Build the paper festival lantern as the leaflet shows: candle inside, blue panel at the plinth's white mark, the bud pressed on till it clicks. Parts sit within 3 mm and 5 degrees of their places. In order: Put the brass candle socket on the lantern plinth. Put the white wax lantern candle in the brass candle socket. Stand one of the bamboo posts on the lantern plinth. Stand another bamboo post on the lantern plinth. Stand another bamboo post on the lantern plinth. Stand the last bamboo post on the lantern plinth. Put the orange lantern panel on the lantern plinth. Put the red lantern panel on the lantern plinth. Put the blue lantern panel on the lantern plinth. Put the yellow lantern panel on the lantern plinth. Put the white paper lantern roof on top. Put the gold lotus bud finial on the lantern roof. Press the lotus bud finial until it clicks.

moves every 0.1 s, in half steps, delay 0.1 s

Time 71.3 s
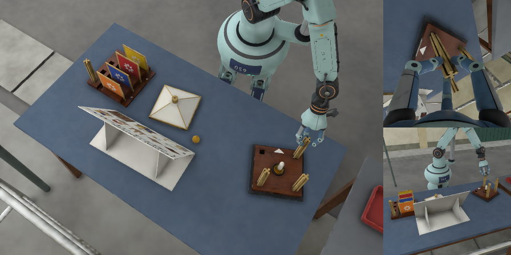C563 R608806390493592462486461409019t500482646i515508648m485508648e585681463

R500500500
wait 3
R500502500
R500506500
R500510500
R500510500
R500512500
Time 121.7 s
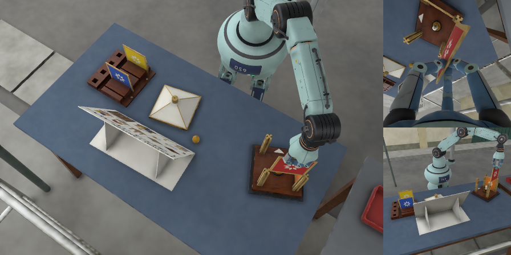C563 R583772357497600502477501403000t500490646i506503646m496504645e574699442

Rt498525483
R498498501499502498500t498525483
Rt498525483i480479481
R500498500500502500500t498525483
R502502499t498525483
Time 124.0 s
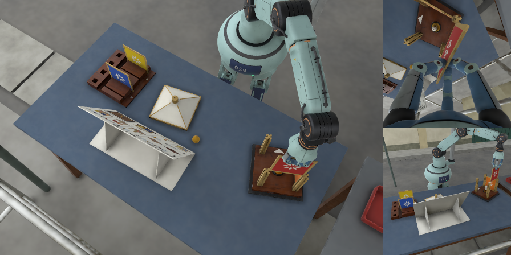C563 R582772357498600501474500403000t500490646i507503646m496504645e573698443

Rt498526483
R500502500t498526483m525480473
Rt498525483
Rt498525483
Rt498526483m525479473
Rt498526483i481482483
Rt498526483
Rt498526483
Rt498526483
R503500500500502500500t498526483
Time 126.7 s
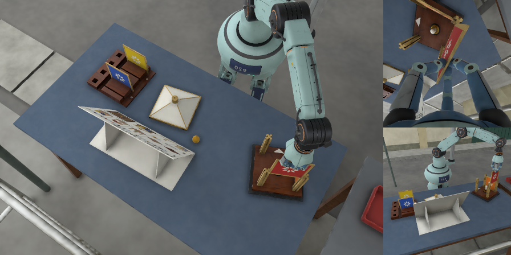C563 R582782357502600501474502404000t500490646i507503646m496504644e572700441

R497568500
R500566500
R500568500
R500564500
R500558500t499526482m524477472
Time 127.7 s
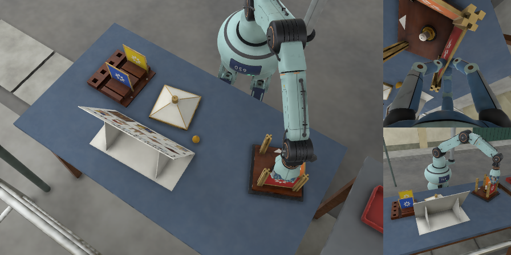C563 R581811357504600501474502403000t500490646i507503646m496504644e572710434

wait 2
Rt499516491i489490493m516484485
Rt500503499i498498499m503497498
Rt500498500i501501500m499501500
Rt500497500i503502500m497502500
Rt500493499i508504499m493503500
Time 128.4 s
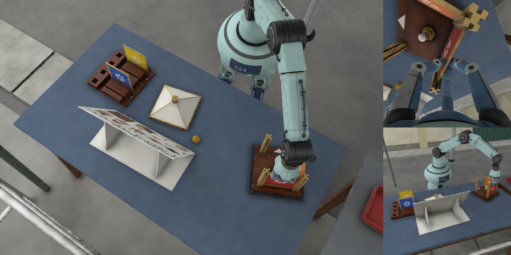C563 R581812357504600501474502403005t500487647i509504647m495506645e572710434

Rt500493500m492503501
Rt500496500i505503500m492503501
Rt500500501
Rt500501500i501501500m497501501
hold
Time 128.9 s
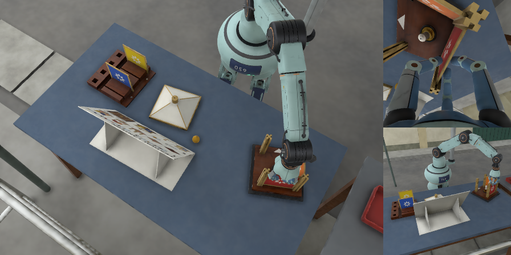C563 R581812357504600501474502403020t500482647i515508646m485509646e572710434

Ri500501500
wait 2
R500478500t500491500i509505500m492504500
R497454502t500490500m491505500
R484434515
R463428531500502500500
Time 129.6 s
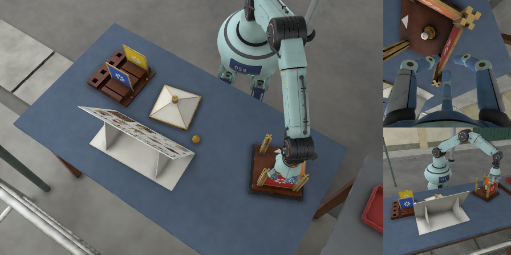C563 R580803358504600501474502403038t500473647i523513646m477513647e571705437

R436438551498504501500
R415454567498504501500
R405470574494504502500
R402480576488504504500
R403486578484506505500
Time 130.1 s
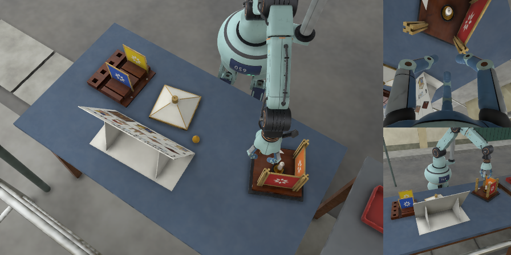C563 R560792373503600496471497404040t500472647i524514646m476514647e563689451

R403490581478506507500
R405494580476506511500
R405498580477508512500
R405500577478508514500
R403500578478508517500
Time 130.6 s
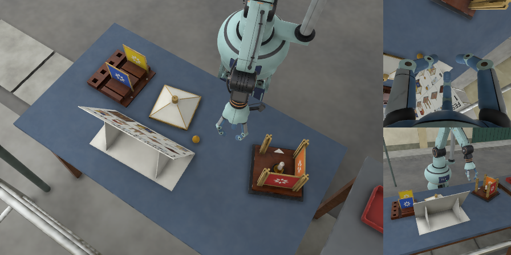C563 R530790396492596472466471411040t500472647i524514646m476514647e555672476

R403498578482508519500
R403498578488508517500
R402500576494508515500
R399500576499510516500
R399500576506510511500
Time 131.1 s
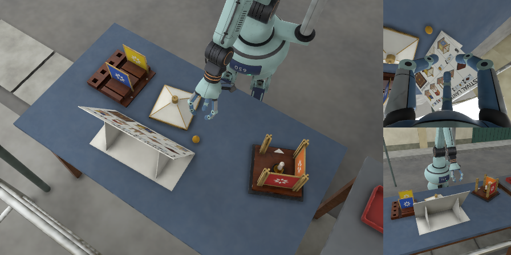C563 R503789417476590463465456417040t500472647i524514646m476514647e553668488

R398500577510508507500
R398500577515508504500
R399500576517510500500
R398498574520510493500
R395498574523508488500
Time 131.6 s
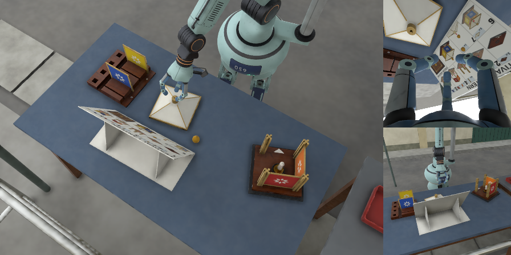C563 R476789438474594476458467415040t500472647i524514646m476514647e544669489

R395498574522508483500
R394498575521508482500
R397500576520508480500
R397502576517508480500
R398504574514506482500
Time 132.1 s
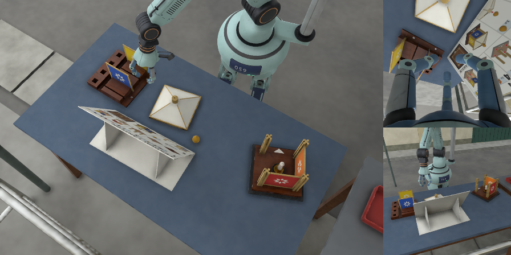C563 R448788459490599494449490415040t500472647i524514646m476514647e523678488

R397508576511506484500
R399516576506506491500
R403524574504506495500
R414534565
R428544554
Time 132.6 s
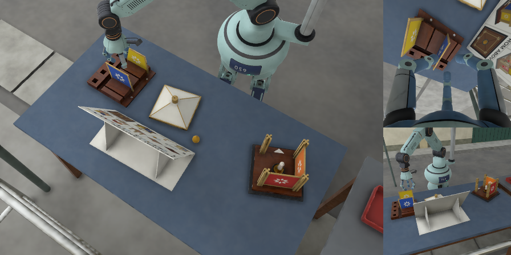C563 R424793477500600500445500417040t500472647i524514646m476514647e504691492

R452552536
R474552519
R491540504
R498524501
R502512499
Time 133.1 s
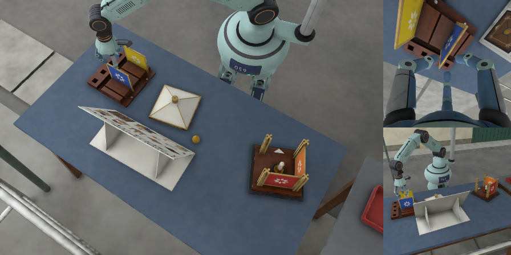C563 R415805484499600500445500417040t500472647i524514646m476514647e493703495

hold
R500500500
hold
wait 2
R499510496502502499500t500505500i496498500m504497500
R498522494505502496500
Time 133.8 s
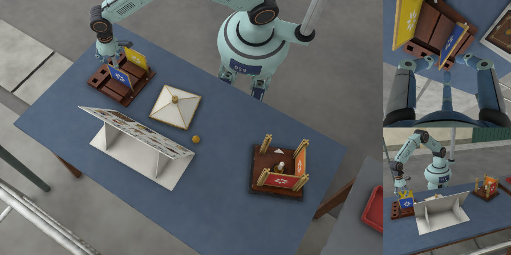C563 R415806484499600501444500417038t500473647i524513646m476514647e493704495

R498532494505500496500t500505500i496498500m504497500
R499538496503500498500t500505500i496498500m505497500
R500534497t500504500i496498500
R502528499t500503499i497498499m504498499
R500518500t500510496i488493495m512493494
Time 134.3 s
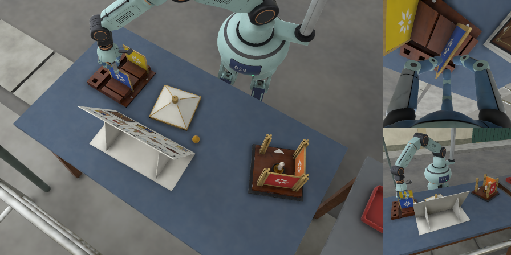C563 R415815483501600503444503417024t500481646i518510646m483510647e490709493

R500510500t500503499i497498499m504498498
R500504500t500506498i493496497m508496497
R500502500t500495502i505503503m494504503
Rt500495502
hold
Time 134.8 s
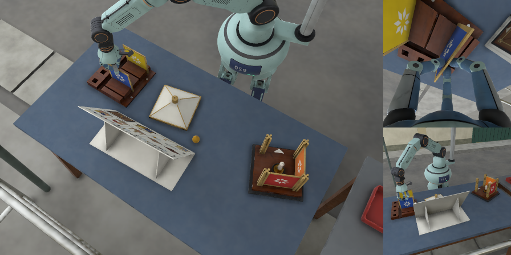C563 R415817483501600503444503417018t500483646i514508646m486508645e489710493

Rt500503501i497498501m502499501
Ri496498500
Rt500505500i495497500
Rt500505500i495497500m504497500
Rt500505500i495497500m504497500
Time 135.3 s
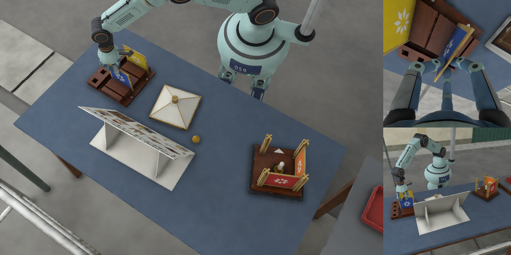C563 R415817483501600503444503417010t500487647i511506647m488507647e489710493

Rt500505500i495497500m504497500
Rt500500499i500500499m505497500
Rm505497499
Rm506496499
Rt500512495i487492493m511493493
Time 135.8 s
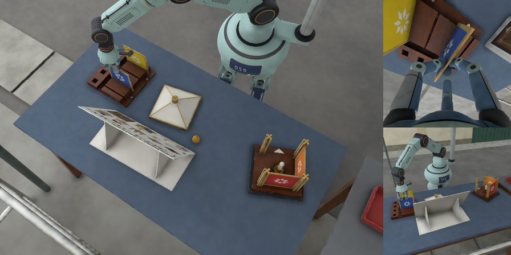C563 R415817483501600503444503417006t500487647i509506646m493505647e489710493

Rt500522489i476486484m520487484
Rt500527483i470482475m527483474
hold
hold
R500478500t500524484i473483476m527483475
R500452500
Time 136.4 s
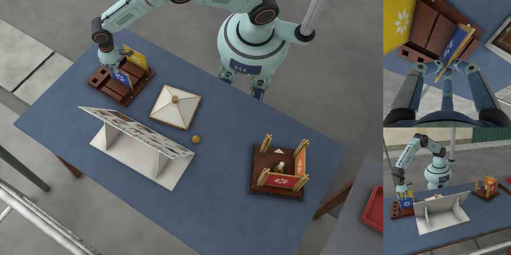C563 R415817483501600503444503417000t500491646i505504645m495504646e489710493

R503434498
R514428492
R543424477500498500500
R574426462502496499500
R594436449502494499500
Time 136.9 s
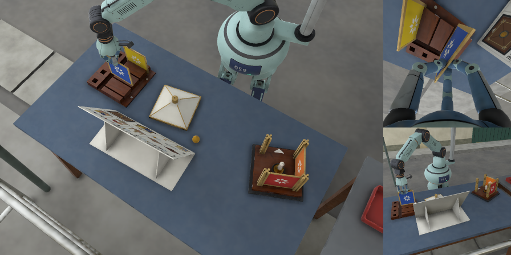C563 R421798480501600503445503417000t500491646i505504645m495504646e501695492

R605452443499494498500
R608464441499492498500
R608468441499490498500
R611472438499490498500
R613476440500492497500
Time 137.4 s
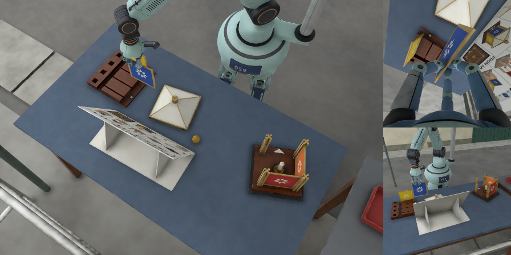C563 R450786464500600503451502413000t500491646i505504645m495504646e524678488

R614480439500492497500
R611482438499490498500
R611480438499490498500
R611480438499490498500
R611482438499490498500
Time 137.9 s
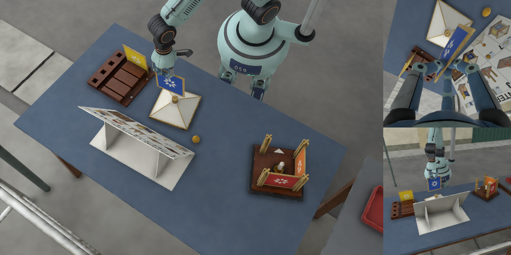C563 R477780450499600503458502409000t500491646i505504645m495504646e540671488

R613482440499492498500
R613480440498492497500
R611480438498490497500
R611482438499490498500
R613480437499490498500
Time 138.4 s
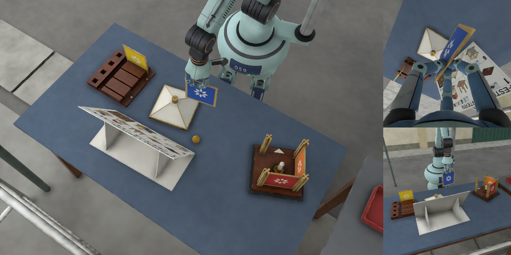C563 R511774432499600502467501406000t500491646i505504645m495504646e556666492

R613480437498492497500
R611480438498492497500
R611482438499490498500
R611482438499490498500
R613482437499492496500
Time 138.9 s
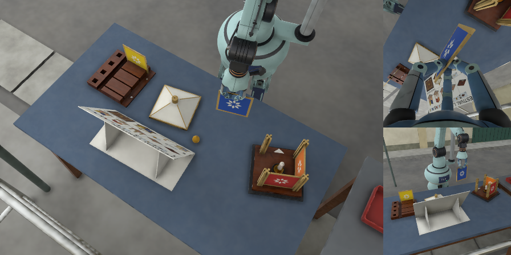C563 R542769416498600501475501403000t500491646i505504645m495504646e561666490

R611484438499492496500
R613486437499490498500
R612490436499492498500
R605496440499494498500
R596502448
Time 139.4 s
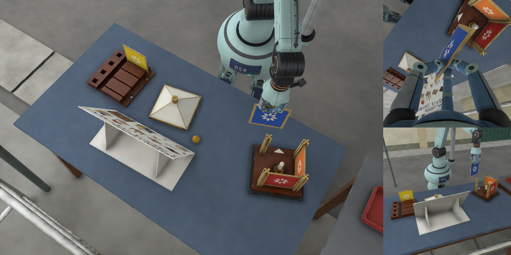C563 R569765401499600501482501402000t500491646i505504645m495504646e565669481

R576512458
R554522469
R530524483
R509522496
R500514500499498498500
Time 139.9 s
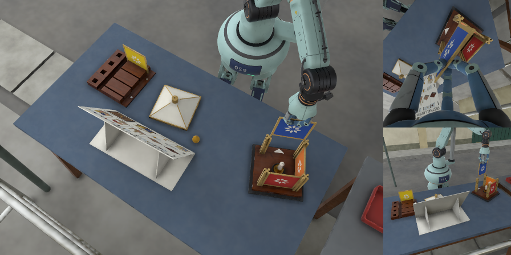C563 R587769391499600501483501401000t500491646i505504645m495504646e571674470

hold
R500500500499500498500
hold
hold
R504502499501498502500
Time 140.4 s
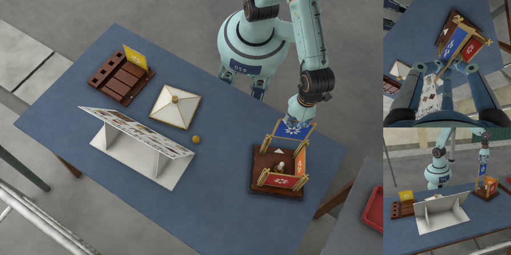C563 R587770391500600500484500401000t500491646i505504645m495504646e571674471

R507502500502498503500
R508502501501498504500
R506502501501498504500
R503504500
R502506499
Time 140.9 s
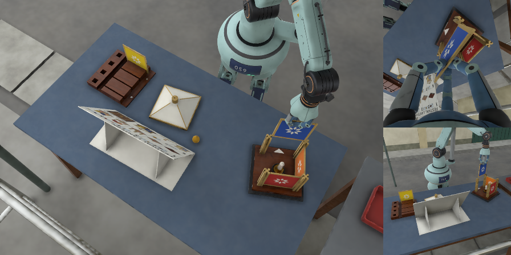C563 R588771392497600501486501401000t500491646i505504645m495504646e572675469

hold
hold
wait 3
R498500501
R498502504
R500504503
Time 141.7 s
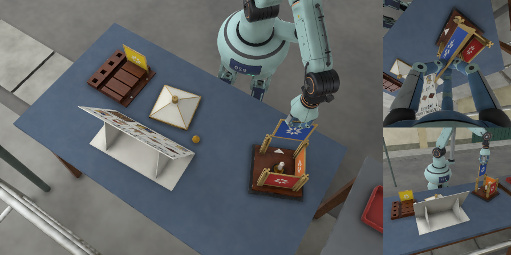C563 R588772392497600501486501401000t500491646i505504645m495504646e572675470

R500506500
R500506500
R501506502
R503508500
R502510499
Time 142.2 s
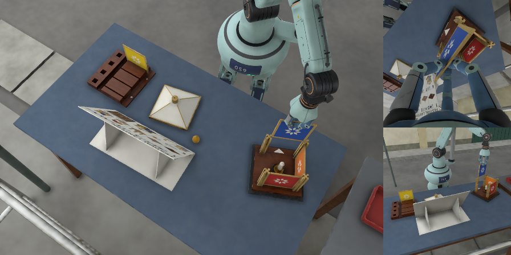C563 R588773392497600501486501401000t500491646i505504645m495504646e572675469

R500508500
hold
R500502500
hold
R500500500
R500504500
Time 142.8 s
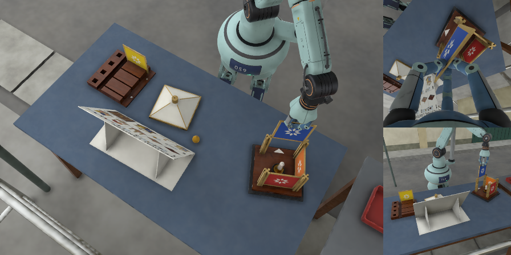C563 R589775392497600501486501401000t500491646i505504645m495504646e573675469

R497516500500500497500
R494532499501500494500
R492550499501500494500
R494562499499500496500
R497568500
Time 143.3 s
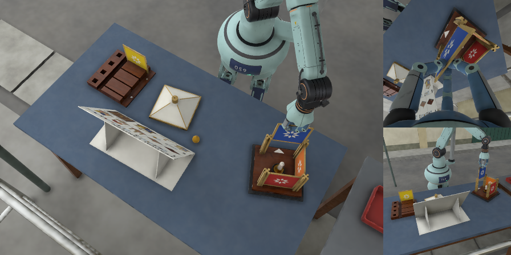C563 R587781392500600502486502401000t500491646i505505645m495504646e572677466

R500568500
R500568500
R500566500
R500560500
R500552500
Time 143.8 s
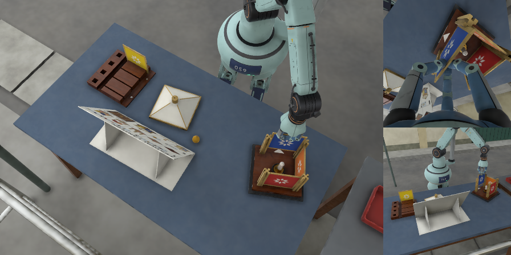C563 R587802392501600502486502401000t500491646i505505645m495504646e573684456

R500542500
R500532500
R500520500
R498512501
hold
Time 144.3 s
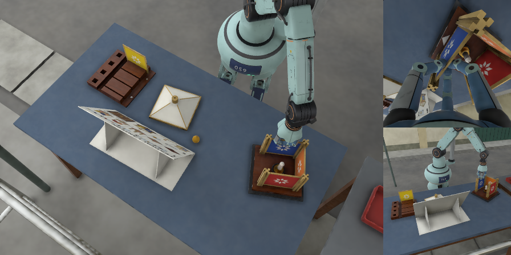C563 R587811392501600502486502401000t500491646i505505645m495504646e574687452

R500500500
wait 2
Rt500515491i482489487m518489486
Rt500503499i497498498m503498498
Rt500498500i501501500m499501500
Rt500497500i503501500m497501500
Rt500493500i507503500m492504500
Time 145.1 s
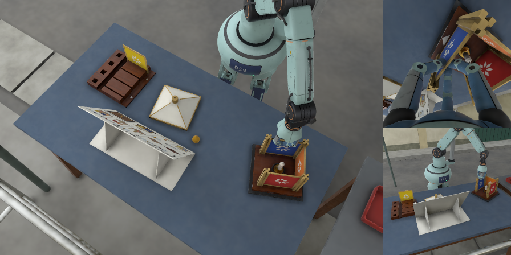C563 R587811392501600501486501401003t500489647i506506646m494505647e574687452

Rt500492500i507503501
Rt500496500i506502501m494503500
Ri504501501
Rt500501500m498500500
hold
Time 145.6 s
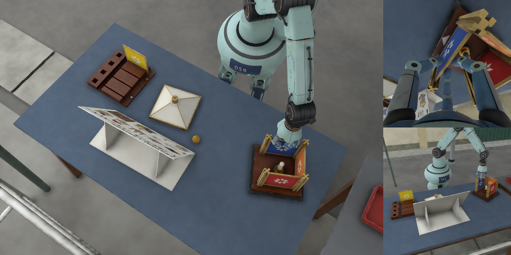C563 R587811392501600501486501401020t500481647i515509646m485509646e574687452

hold
R500476500t500491500i509505500m491505500
R497452502t500490500
R477432512
R451426525500502500500
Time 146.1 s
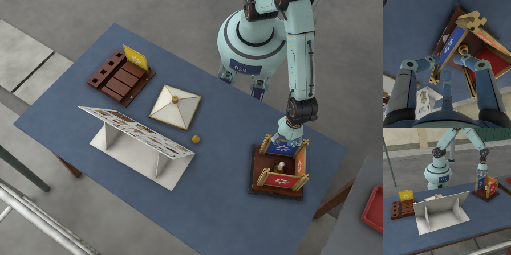C563 R585802393501600501486501401038t500473647i523513647m477513646e572683458

R418436537497504500500
R395460550496506501500
R384476555491508502500
R381488558485510504500
R383496558480510507500
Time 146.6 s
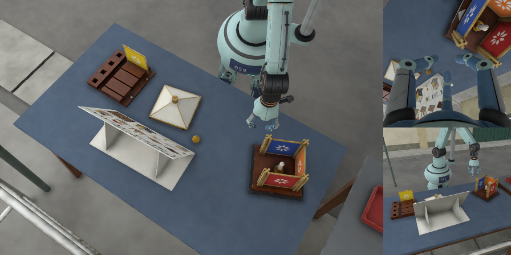C563 R557791405501600493479493402040t500472647i524514647m476514647e562672476

R382502559477510510500
R381504562477510512500
R384504562479510516500
R387504566483512518500
R387506570486512518500
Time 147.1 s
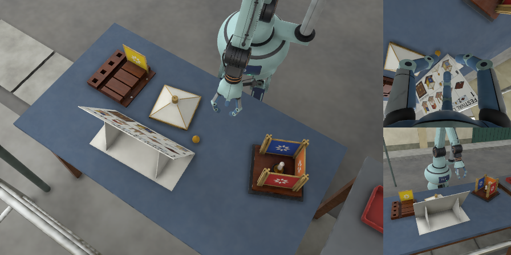C563 R525792421488596473472471408040t500472647i524514647m476514647e558666491

R390506573492512516500
R391506578498512514500
R395506580504512512500
R394506585509512508500
R395506587512512503500
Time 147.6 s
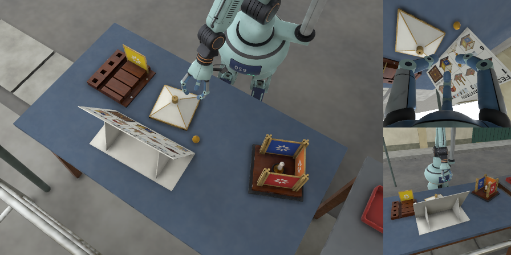C563 R496792442476593474466467412040t500472647i524514647m476514647e553666494

R398506590516512498500
R400506593520512493500
R403506594520512487500
R404504598520512483500
R406504598518512481500
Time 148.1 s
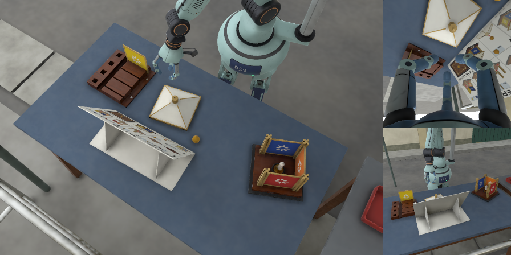C563 R469794467484598490455484412040t500472647i524514647m476514647e538670494

R409506599516510481500
R409508599511510482500
R409512599508510487500
R409514599506508491500
R417518593504506495500
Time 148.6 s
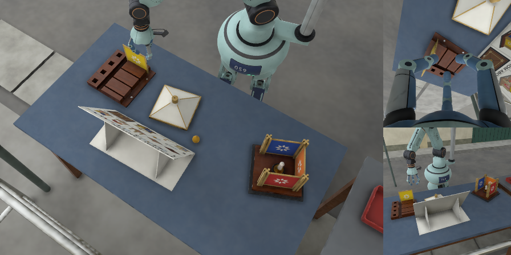C563 R448795491498600499447498415040t500472647i524514647m476514647e520677498

R425524584503504498500
R443532563
R463538541501502502500
R482534519
R494526505
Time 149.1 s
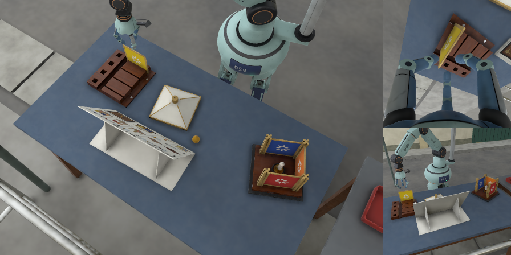C563 R432804509500600500444500417040t500472647i524514647m476514647e503689506

R500514500
hold
hold
hold
hold
R500510497502500499500t500505500i496498500m504497500
